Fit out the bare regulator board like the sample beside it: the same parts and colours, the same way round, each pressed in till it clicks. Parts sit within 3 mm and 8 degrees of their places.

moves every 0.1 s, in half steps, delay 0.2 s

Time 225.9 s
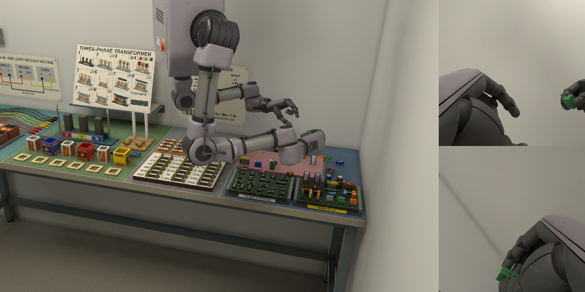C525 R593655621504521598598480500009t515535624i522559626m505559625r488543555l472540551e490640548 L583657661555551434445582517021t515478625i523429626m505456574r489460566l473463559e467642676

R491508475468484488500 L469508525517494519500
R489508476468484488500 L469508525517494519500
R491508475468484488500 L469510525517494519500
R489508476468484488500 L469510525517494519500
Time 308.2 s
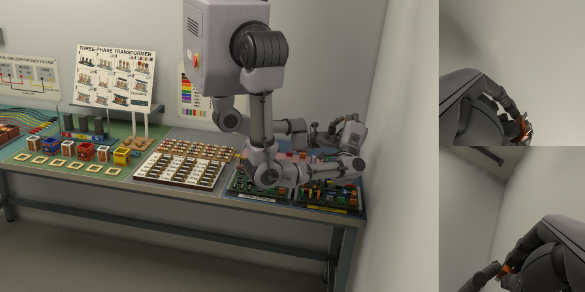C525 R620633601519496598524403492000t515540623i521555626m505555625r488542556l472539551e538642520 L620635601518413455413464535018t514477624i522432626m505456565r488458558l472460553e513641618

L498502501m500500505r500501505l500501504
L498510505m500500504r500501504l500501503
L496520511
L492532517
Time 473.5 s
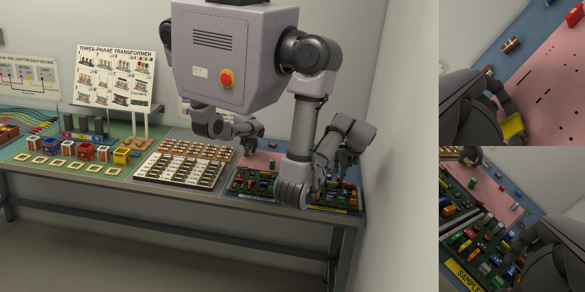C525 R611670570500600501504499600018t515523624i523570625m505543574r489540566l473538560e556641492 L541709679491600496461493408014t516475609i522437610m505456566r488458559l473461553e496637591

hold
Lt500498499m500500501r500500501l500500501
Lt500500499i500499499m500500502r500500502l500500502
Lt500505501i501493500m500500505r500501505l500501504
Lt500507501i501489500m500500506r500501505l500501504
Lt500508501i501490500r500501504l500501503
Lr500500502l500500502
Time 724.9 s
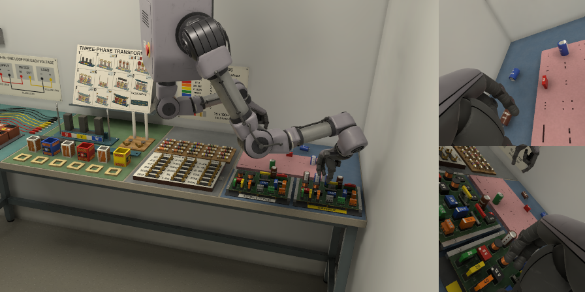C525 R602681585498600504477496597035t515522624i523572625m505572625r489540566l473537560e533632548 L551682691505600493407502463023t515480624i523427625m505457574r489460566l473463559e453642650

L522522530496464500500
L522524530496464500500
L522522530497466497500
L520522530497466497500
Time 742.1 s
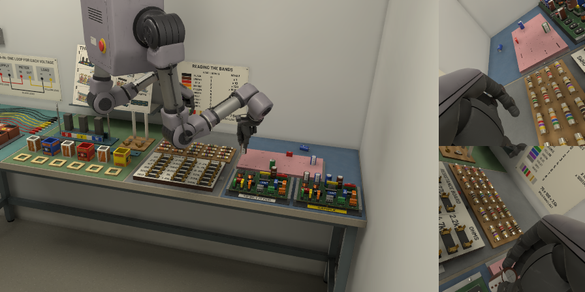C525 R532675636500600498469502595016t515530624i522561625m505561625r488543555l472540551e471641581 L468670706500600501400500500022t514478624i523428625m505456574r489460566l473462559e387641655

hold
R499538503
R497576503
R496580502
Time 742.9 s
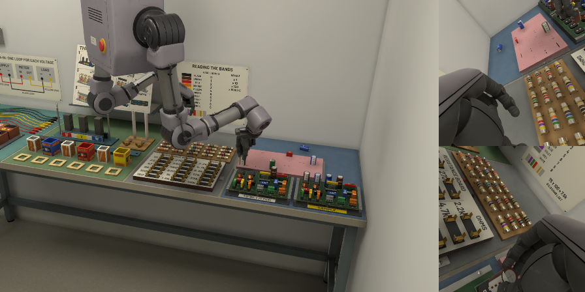C525 R531690637500600498469502595016t515530624i522561625m505561625r488543555l472540551e471641580 L467670706499600501400499500022t514478624i523428625m505456574r489460566l473462559e387641655

hold
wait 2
R502498499
R503498501
hold
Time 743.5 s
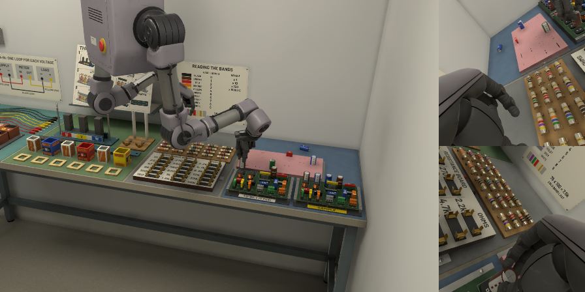C525 R531691637500600498469502595016t515530624i522561625m505561625r488543555l472540551e470641580 L467670706499600501400499500022t514478624i523428625m505456574r489460566l473462559e387641655

hold
hold
R502510499
R502520499502498499500
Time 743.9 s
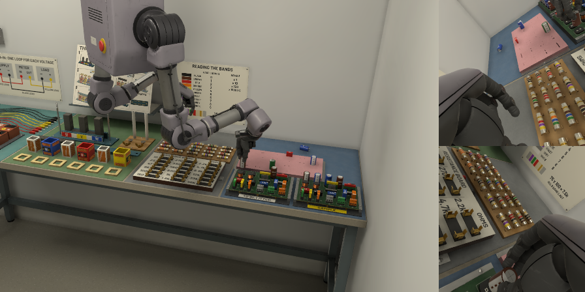C525 R531691637500600498469502595016t515530624i522561625m505561625r488543555l472540551e471641580 L467670706499600501400499500022t514478624i523428625m505456574r489460566l473462559e387641655

R499520498
R499516498
R500512500
R501508502
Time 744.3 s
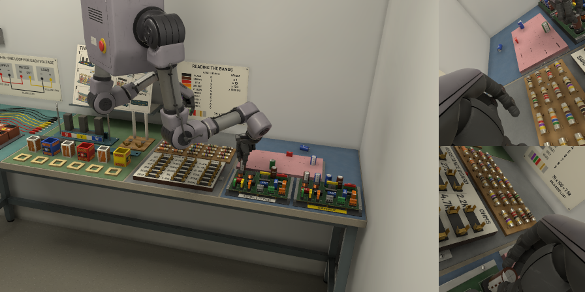C525 R531695637500600499468501595016t515530624i522561625m505561625r488543555l472540551e471641580 L467670706499600501400499500022t514478624i523428625m505456574r489460566l473462559e387641655

R500508500
R500506500m500475485
R500504500
hold
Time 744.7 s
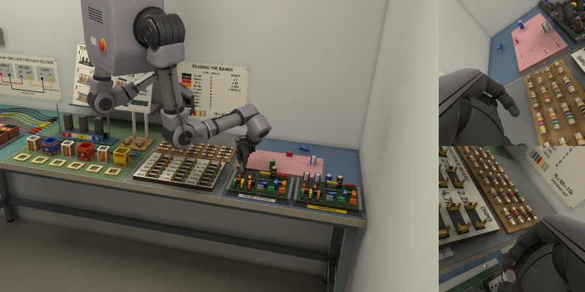C525 R531697637500600499468501595016t515530624i522561625m505561625r488543555l472540551e471641580 L467670706499600501400499500022t514478624i523428625m505456574r489460566l473462559e387641655

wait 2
R499504498t506542478i498478491m500474484
R497508497t507543477i498478490m500474483
R496512495
R496516495
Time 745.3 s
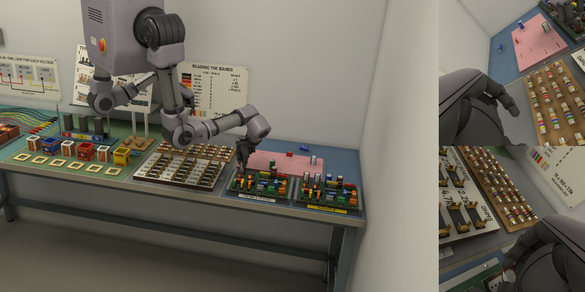C525 R531697637501600499468501595016t515530624i522561625m505561625r488543555l472540551e471641579 L467670706499600501400499500022t514478624i523428625m505456574r489460566l473462559e387641655

R495520494
R492522493
R491526491t506544476i498478490m500477488
R491530489
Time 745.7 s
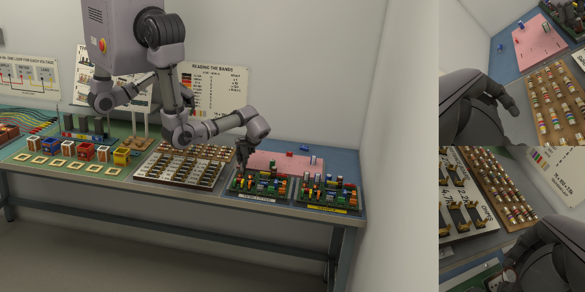C525 R531698637501600500468501595015t515530624i522561625m505561624r488543555l472540551e471641579 L467670706500600501400500500022t514478624i523428625m505456574r489460566l473462559e387641655

R488534488
R488538488
hold
hold
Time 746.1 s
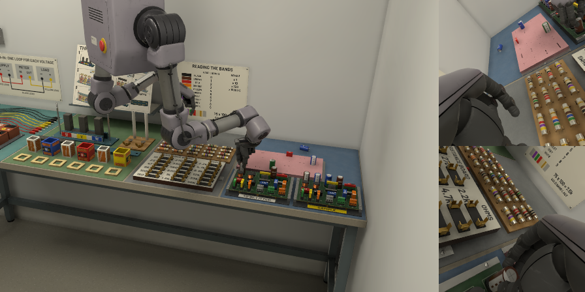C525 R531698637502600500469500595015t515531623i522561625m505561625r488543555l472540551e470641579 L468670706500600501400500500022t514478624i523428625m505456574r489460566l473462559e387641655

hold
R491528491
R493518494
R497510497
R500504500t504534485i499482493m500482491
R500502500t501512496i500494498m500493497
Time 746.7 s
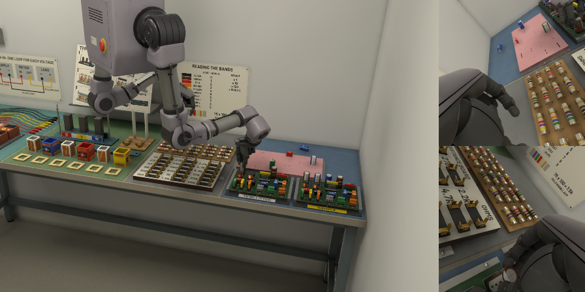C525 R531698637501600499469501595015t515531623i522561625m505561625r488543555l472540551e470641579 L467670706499600501400499500022t514478624i523428625m505456574r489460566l473462559e387641655

Rt500500499i500501500m500500499
Rt500499500m500501500
Ri500501500
Rm500501500
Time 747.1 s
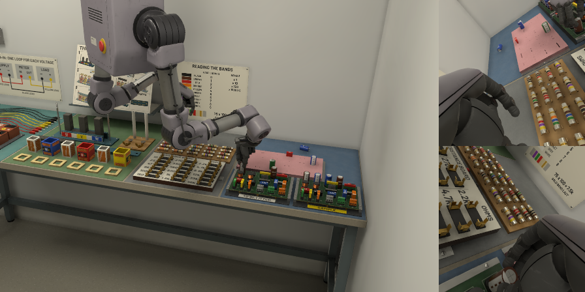C525 R531698637501600499468501595019t515528623i522563625m505562625r488543555l472540551e471641579 L467670706499600501400499500022t514478624i523428625m505456574r489460566l473462559e387641655

Rt500499500i500503500m500503500
Rt500495500i501507500m500508500r500499503l500499502
Rt500492500i501509500m500509500r500499505l501498505
Rt500495500i501506500m500506500r500499506l501498505
Ri500502500m500502500r500499506l500499505
Rt500501501r500499505l500500504
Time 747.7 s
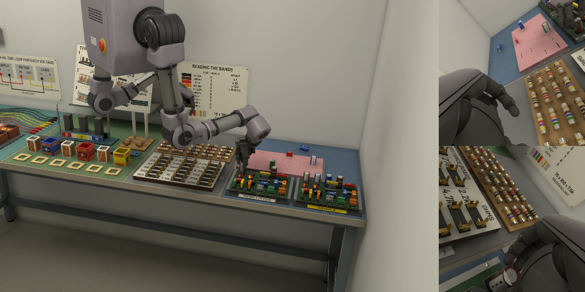C525 R531698637500600499468501595031t515523624i522570625m505570625r488542558l473539553e471641579 L467670706499600501400499500022t514478624i523428625m505456574r489460566l473462559e387641655

Rr500499504l500500503
R500492500
R500484500l500500501
R500470500
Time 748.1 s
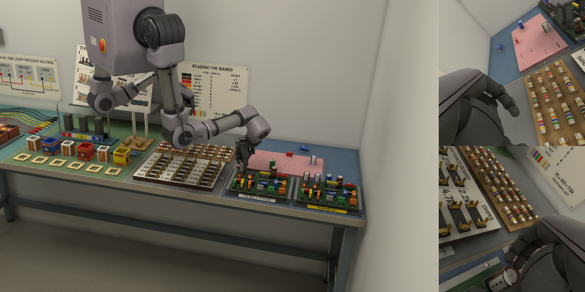C525 R531698637500600499468501595035t515522624i523572625m505572625r489540565l473538559e471641579 L467670706499600501400499500022t514478624i523428625m505456574r489460566l473462559e387641655

R501456502
R501436502
R500428500
R502450499
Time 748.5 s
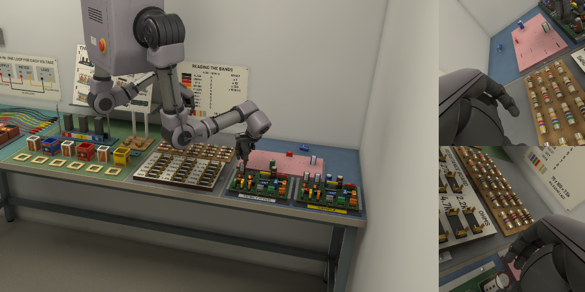C525 R531691637501600499468501595035t515522625i523572625m505572625r489540566l473538559e471641580 L467670706499600501400499500022t514478624i523428625m505456574r489460566l473462559e387641655

R502484499
hold
hold
R500500500
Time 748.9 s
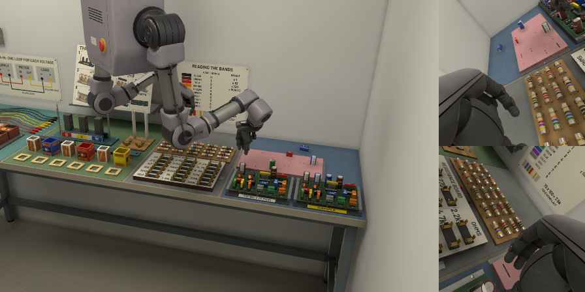C525 R531681637501600499468501595034t515522625i523572625m505572625r489540566l473538559e471641580 L467670706499600501400499500022t514478624i523428625m505456574r489460566l473462559e387641655

B501499499
B505496494
B513491484
B522484471
B530476459
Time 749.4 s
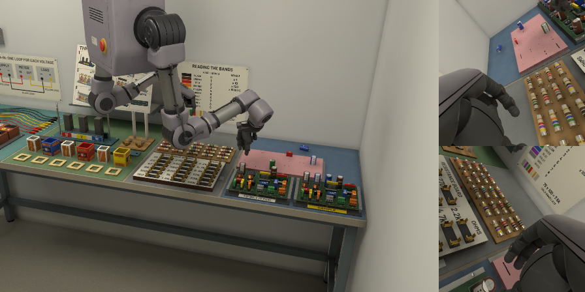C525 R533682635500600499470501595034t515522625i523572625m505572625r489540566l473538559e472641580 L470670705499600501400499501022t514478624i523428625m505456574r489460566l473462559e388641655

B537471451
B543466443
B548462436
B551459431
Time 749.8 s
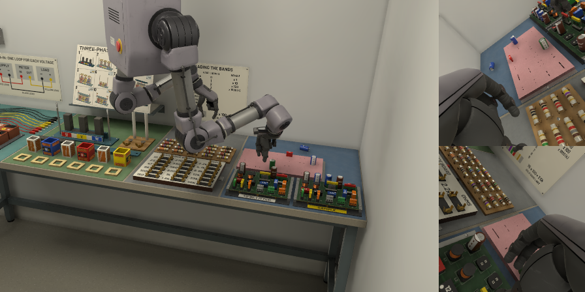C525 R553682620500600499482501598034t515522625i523572625m505572625r489540566l473538559e483641573 L499670697499600501401499514022t514478624i523428625m505456574r489460566l473462559e409641658

R501500497 B551458430
B551458431
B549460434
B547462436
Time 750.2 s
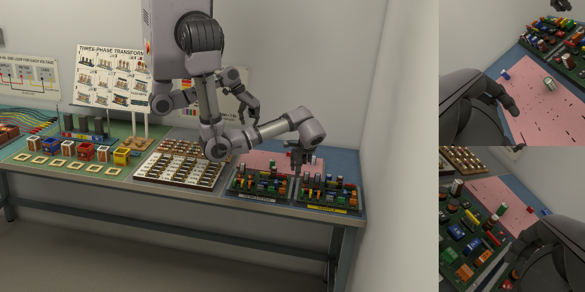C525 R581681590500600499503501600034t515522625i523572625m505572625r489540566l473538559e502641559 L544670676500600501406499534022t514478624i523428625m505456574r489460566l473462559e446641656

B541467443
B536471451
B529477461
B521484472
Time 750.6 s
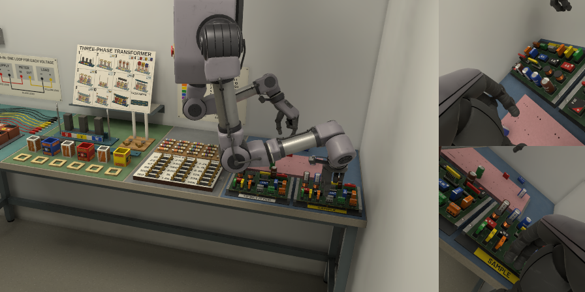C525 R599681558500600499521501598034t515522625i523572625m505572625r489540566l473538559e517641542 L579670651500600501414499550022t514478624i523428625m505456574r489460566l473462559e481641648

B512491483
hold
hold
hold
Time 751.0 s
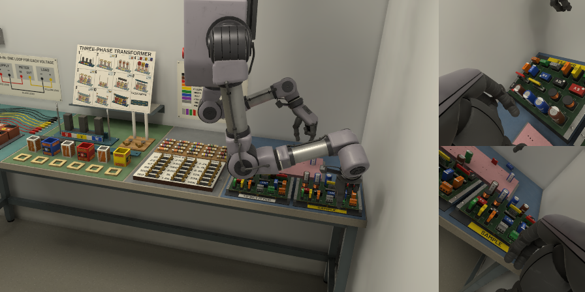C525 R605681545500600499528501596034t515522625i523572625m505572625r489540566l473538559e523641533 L592670638500600501417499556022t514478624i523428625m505456574r489460566l473462559e496641642

hold
hold
hold
L506508517503484501500t500502500i500499500
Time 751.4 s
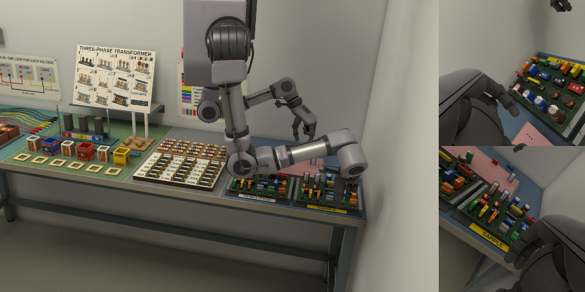C525 R604681545500600499528501596034t515522625i523572625m505572625r489540566l473538559e522641533 L591670639500600501417499556022t514478624i523428625m505456574r489460566l473462559e496641642

L511516534504468500500
L513520543504462500500i500499500
L513522544504460500500
L513520543504462500500
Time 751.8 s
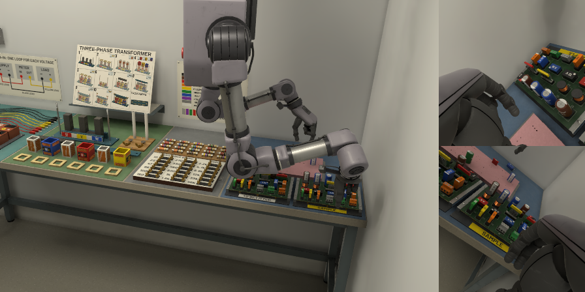C525 R604681545500600499528501596034t515522625i523572625m505572625r489540566l473538559e523641533 L592672643499600503410498543023t514480624i523427625m505456574r489460566l473462559e495641642

L512520541506462499500t501500500
L514520540507462501500
L514520542507462501500
L514518542506462499500
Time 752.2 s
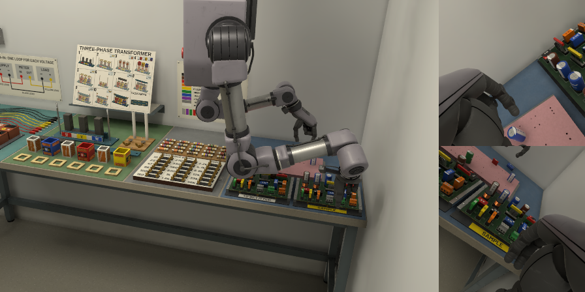C525 R604681545500600499528501596034t515522625i523572625m505572625r489540566l473538559e523641533 L595676653498600506401497516024t515480624i523427625m505456574r489460566l473462559e494641643

L513518543506462499500
L514520540504462500500
L516520541504462500500
L514520542507460501500
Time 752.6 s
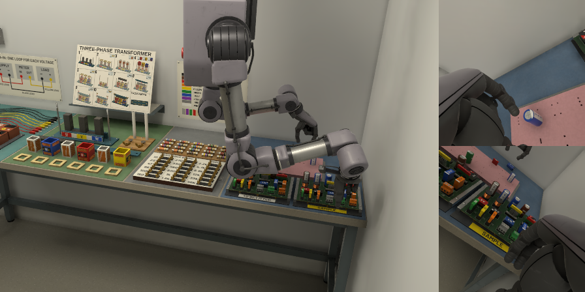C525 R604681545500600499528501596034t515522625i523572625m505572625r489540566l473538559e523641533 L598681662495600508401496487024t515480624i523427625m505456574r489460566l473462559e497641644

L513520543507460501500
L513520543506462499500
L513520544506462499500
L515518544505462502500
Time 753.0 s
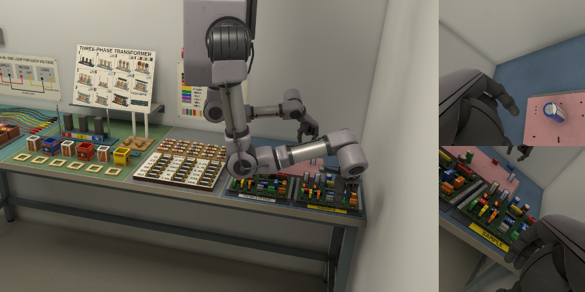C525 R604681545500600499528501596034t515522625i523572625m505572625r489540566l473538559e523641533 L601685671492599510409497459024t515480624i523427625m505456574r489460566l473462559e502642644

L514520540505462502500
L514520542506462499500
L513520543506462499500
L513518543505462502500
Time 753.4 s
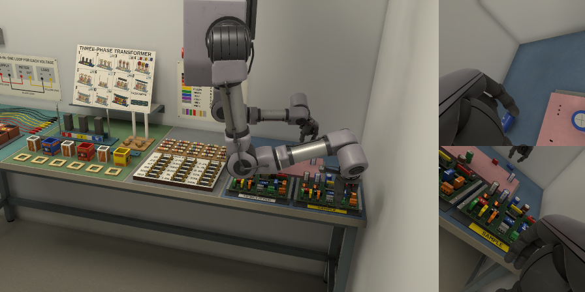C525 R605681545500600499528501596034t515522625i523572625m505572625r489540566l473538559e523641533 L604689680488599511424498435024t515480624i523427625m505456574r489460566l473462559e509642647

L514520542505462502500
L514520542506462499500
L514520542504462500500
L514518542505462502500
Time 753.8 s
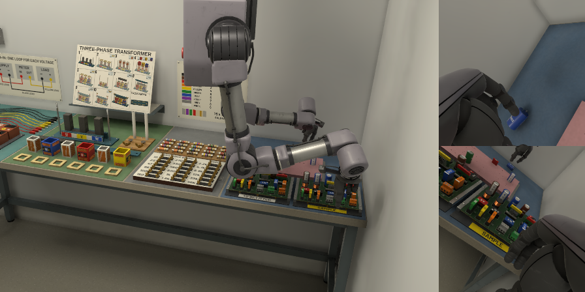C525 R605681545500600499528501596034t515522625i523572625m505572625r489540566l473538559e523641533 L607694690485598511446501416024t515480624i523427625m505456574r489460566l473462559e519641649

L514516540505464502500
L506510524504480500500
L502504510502492499500
hold
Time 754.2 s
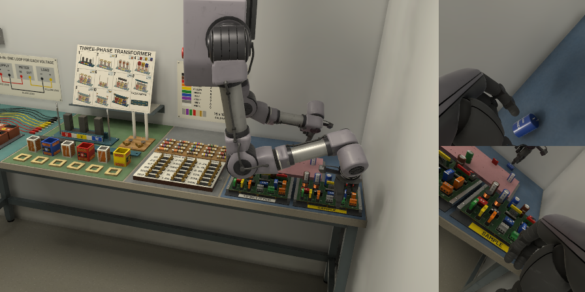C525 R605681545500600499528501596034t515522625i523572625m505572625r489540566l473538559e523641533 L610697698482598509471504405024t515480624i523427625m505456574r489460566l473462559e531639652

hold
L505522515496504502500
L508542532493506503500
L506542528493504503500
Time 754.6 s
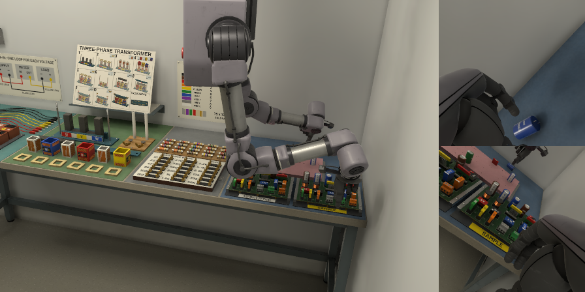C525 R604681545500600499528501596034t515522625i523572625m505572625r489540566l473538559e523641533 L610698699482598509472504404024t515480624i523427625m505456574r489460566l473462559e533638653

L505534515
L500528504498502501500
L499520503
L498510501
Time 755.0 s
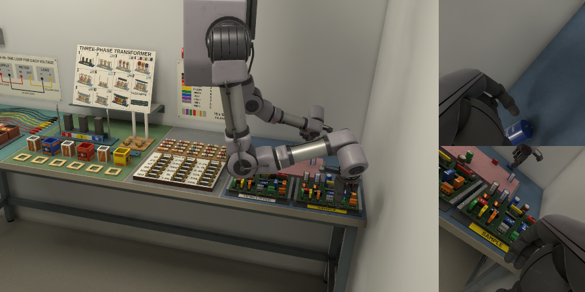C525 R605681545500600499528501596034t515522625i523572625m505572625r489540566l473538559e523641533 L611707704480598506469499405024t515480624i523427625m505456574r489460566l473462559e537636656

hold
hold
Lt500499500i500501500
Lt500496500i500504500
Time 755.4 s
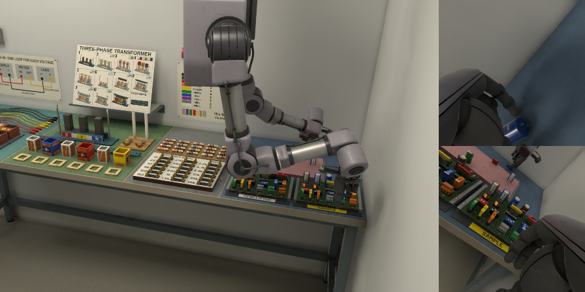C525 R604681545500600499528501596034t515522625i523572625m505572625r489540566l473538559e523641533 L611709704480598506469499405024t515480624i523427625m505456574r489460566l473462559e538636656

hold
Lt500496500i500504500
Lt500496500i500504500
Li500504500
Lt500497500i500504500
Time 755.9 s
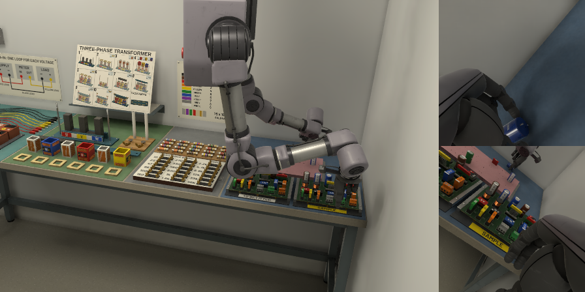C525 R604681545500600499528501596034t515522625i523572625m505572625r489540566l473538559e523641533 L611709704480598506469499405018t515476624i522431625m505456574r489460566l473462559e538636656

Lt500496500i500504500
Li500505500
Lt499500500i500501500
Lt500495499i499505498m500500499r500500499
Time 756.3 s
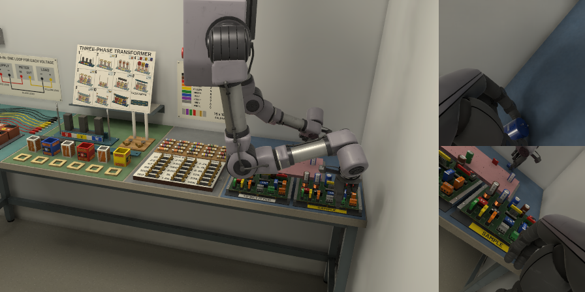C525 R604681545500600499528501596034t515522625i523572625m505572625r489540566l473538559e523641533 L611709704480598506469499405012t515472624i522436626m505456574r489460566l473462559e538636656

Lt501490497i499510496m500500497r500500497l500500497
Lt502487496i499512496
Li499510497m500500497r500500497
Lt502487497i499511497m500500497r500500497l500500498
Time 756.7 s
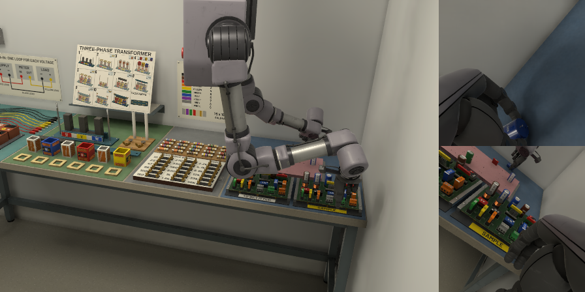C525 R604681545500600499528501596034t515522625i523572625m505572625r489540566l473538559e523641533 L611709704480598506469499405010t515472624i522438625m505456572r489460564l473462558e538636656

Lt502488497m500500497l500500498
Li499512496m500500497r500500497l500500498
R501498502t500498500i500502500m500501500 L500498500
R501492508505498491500 L502480499m500500497r500499497l500499498
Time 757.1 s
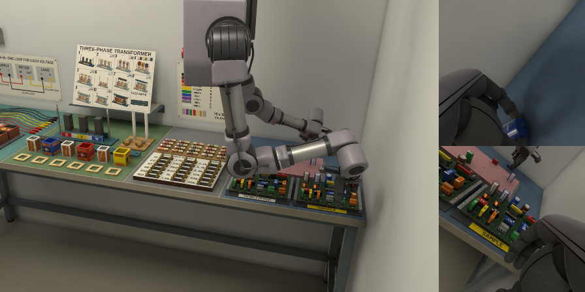C525 R604681545500600499528501596034t515522625i523572625m505572625r489540566l473538559e523641533 L611709704480598506469499405009t514471624i522437625m505456569r489460561l473462555e538636656

R503486516508494483500 L502462495498498501500
R502484519510492483500m500501500 L504458474487490501500m500500497r500499498l500499498
R505482520511492480500 L509460452476484500500
R505482520511494480500 L512464440470480500500
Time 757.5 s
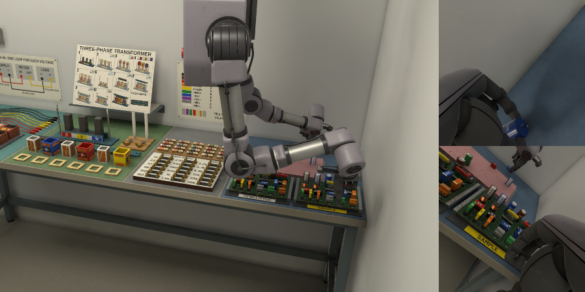C525 R605679548507600502525496597038t515521625i523573625m505573625r489540566l473538559e521641533 L611704703479598504470498405009t514471624i522437625m505456566r488459558l473461553e537636656

R503482521511494480500 L510470439468480501500t503488497m500499498r500499499l500499499
R505484522511492480500 L510472439468478501500
R505484520512492482500 L510472439468478501500
R505482520512492482500 L511470436468478501500
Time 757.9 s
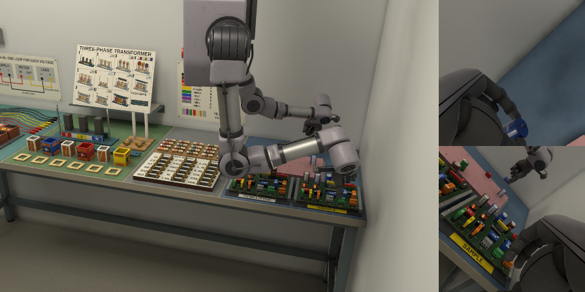C525 R606676552520597510519486597038t515521625i523573625m505574625r489540566l473538559e517642534 L613697691480597483482479404010t514471624i522437625m505456564r488458557l472461552e538636655

R505484520511494480500 L509472437468480501500
R505484520513494479500 L509472437468480501500
R503484521511492480500 L510474439468478501500
R504484518511492480500 L509474437468478501500
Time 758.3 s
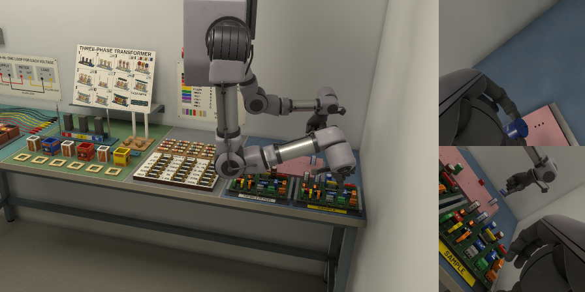C525 R608672557535592520510475596038t515521625i523573625m505574625r489540566l473538559e514642533 L615690675485588456498455411010t515471624i522437625m505455562r488458556l472460551e541635654

R505484520511492480500 L509472437467478499500
R504486518512494482500 L507474438467480499500
R505484520512494482500 L507474438466480502500
R506484519511492480500 L508474439468480501500
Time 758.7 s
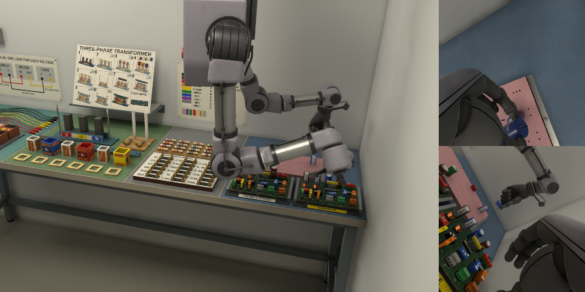C525 R610668562547584529500467594038t515521625i523574625m505574625r489540566l473538559e511642532 L617684660494575435512435425010t515471624i522437625m505455562r488458556l472460551e542634653

R506484519511492480500 L510474439467478499500
R505486520511494480500 L506476436467478499500
R505486520512494482500 L506476436468480501500
R505484522512492482500 L508476435468480501500
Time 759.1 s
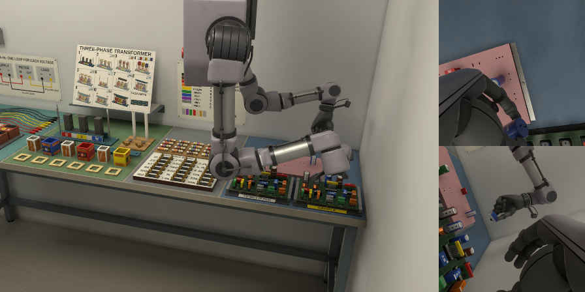C525 R611664566557573538490461591038t515521625i523574625m505574625r489540566l473538559e510642531 L619678646505558419523420444010t515471624i522437625m505455562r488458556l472460551e541635654

R506484519511492480500 L508476435468478501500
R505484520511494480500 L506476436467478499500
R505486520511494480500 L504476437467480499500
R505486520511492480500 L506476436470480500500
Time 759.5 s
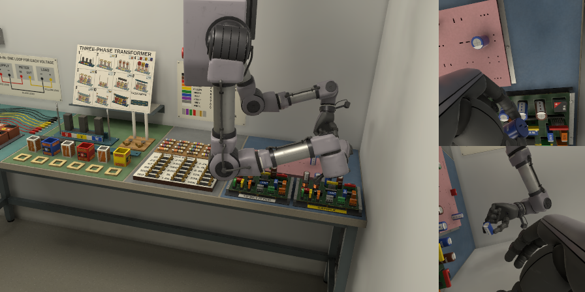C525 R613660571564561546479456587038t515521625i523574625m505574625r489540566l473538559e509642531 L621671631518537409530410469010t515471624i522437625m505455562r488458556l472460551e538636653

R506486519509492481500 L508476435470478500500
R506484519511492480500 L506476431467478499500
R507486521512492482500 L506476436467480499500
R507486521512494482500 L508476435470480500500
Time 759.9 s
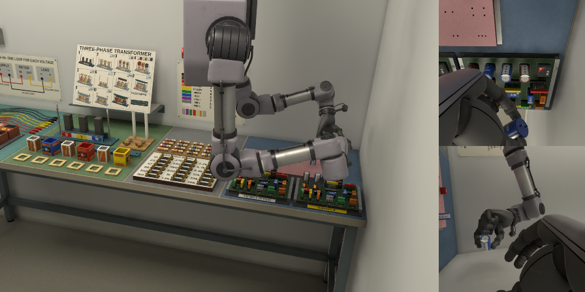C525 R614656576570547554468453583038t515521625i523574625m505574625r489540566l473538559e510642531 L623665617533516407533406496010t515471624i522437625m505455562r488458556l472460551e533638650

R506484519511494480500 L507476433470480500500
R506484519511492480500 L506476430469478499500
R506486519510492483500 L506478436470480500500t504488497i499512496r500499500
R505492511506496489500 L504484461480488500500
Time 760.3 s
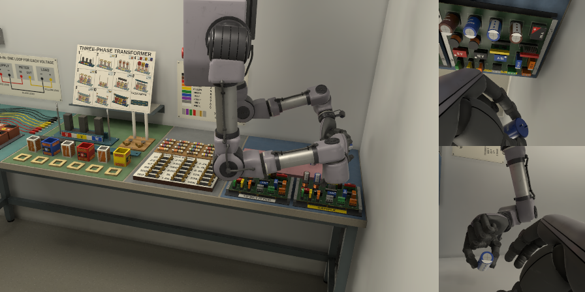C525 R616652580573532561457453577038t515521625i523574625m505574625r489540566l473538559e513642531 L624659603547495412532408522010t515471624i522437625m505455562r488458556l472460551e528640643

hold
hold
R500500500
hold
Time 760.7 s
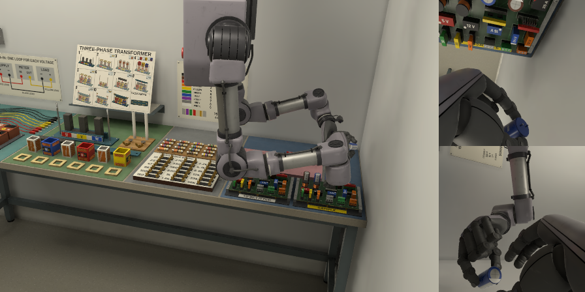C525 R617651582573525564452453574038t515521625i523574625m505574625r489540566l473538559e515642531 L625656596553485417530411535010t516471624i522437625m505455562r488457556l472460551e524641636

hold
R499500503
R497500503
hold
hold
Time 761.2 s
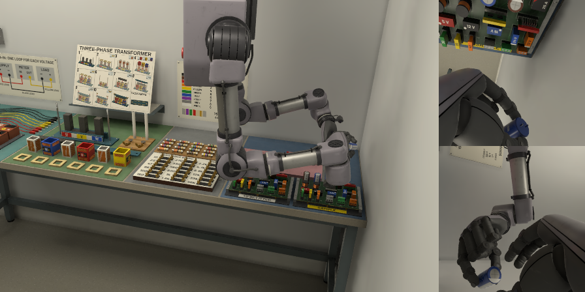C525 R617651583573525564452453574038t515521625i523574625m505574625r489540566l473538559e515642531 L625656596553485417530411535010t516471624i522437625m505455562r488457556l472460551e524641636

hold
R512508521498496505500 Lt501488497
R520516539497492508500
R524514540499494507500
R518510525
